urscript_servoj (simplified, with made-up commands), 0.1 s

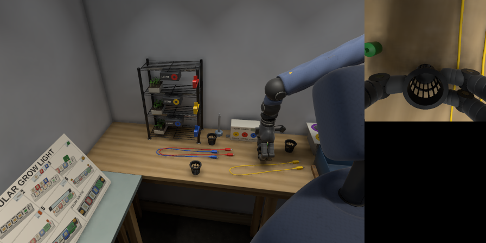R joints -44 136 36 130 -57 13 9, 589 -300 27, 0 0 -100, -91 41 0, 38, tips 0 -33 159, 15 28 160, -15 27 160. Torso joints 579. Base. Camera -97 366 820, 78 -30 -55, -39 -92 -5
servoj([-0.7702, 2.3689, 0.6364, 2.2680, -0.9938, 0.2219, 0.1542])
rq_move(191)
set_thumb([0.000, -0.033, 0.159])
set_index([0.015, 0.028, 0.160])
set_middle([-0.015, 0.027, 0.160])
set_torso([0.579])
set_base([0.000, 0.000, 0.0000])

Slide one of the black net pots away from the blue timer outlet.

rq_move(175)
set_thumb([0.000, -0.039, 0.162])
set_index([0.015, 0.037, 0.165])
set_middle([-0.015, 0.037, 0.165])
set_base([0.000, 0.000, 0.0003])
